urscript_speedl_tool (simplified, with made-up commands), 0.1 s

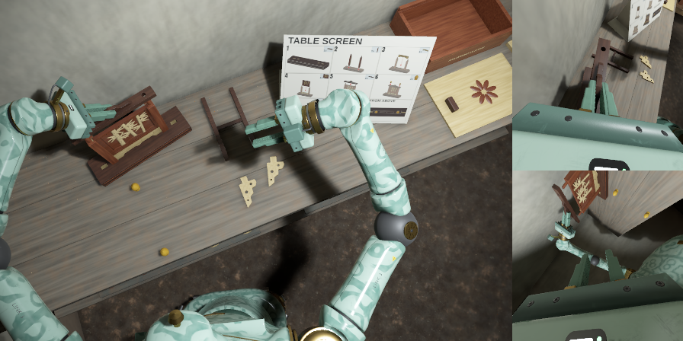R -7 824 304, -91 40 -14, 41 74 -54, 30. L -377 916 404, 57 72 40, 57 0 -82, 10. Base. Camera 1212, 0 96 26, 100 0 0

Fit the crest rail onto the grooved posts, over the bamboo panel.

right: speedl(in_tool([0.000, 0.000, 0.000, 0.00, 0.00, 0.00]), a=5)
right: rq_move(186)
left: speedl(in_tool([-0.014, -0.002, 0.017, 0.05, 0.02, -0.01]), a=5)
left: rq_move(254)
set_base([0.000, 0.000, 0.00])
